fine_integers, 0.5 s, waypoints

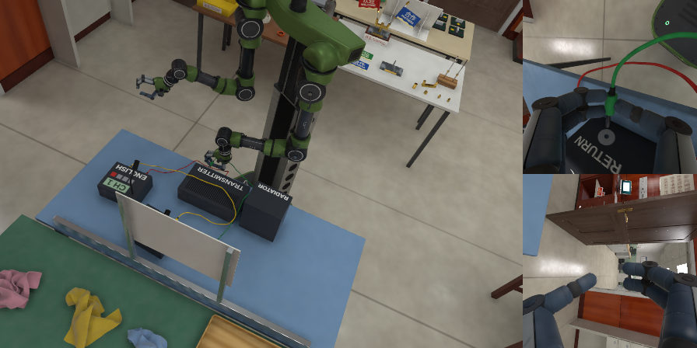R 528 -434 286, 87 -41 -26, 24 -11 96, 32, tips 0 -25 129, 12 24 131, -12 24 131. L 336 -40 33, 28 -42 -86, -43 75 -50, 8, tips 0 13 128, 12 -12 130, -12 -12 130. Base. Camera 1063 1008 1631, -45 -43 -78, -81 57 16
52834,-43377,28647,16145,10258,7840,3191,0,-2514,12903,1152,2387,13051,-1151,2387,13072,33600,-3992,3258,-7589,27767,-7355,802,0,1344,12765,1152,-1164,12968,-1151,-1170,12995,0,0,0

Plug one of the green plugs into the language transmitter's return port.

52835,-43384,28642,16137,10259,7836,3195,0,-2544,12892,1152,2319,13036,-1151,2312,13054,34669,-3526,3208,-7972,27611,-7290,0,0,533,12353,1151,-358,12544,-1151,-388,12528,-3,-3,-2
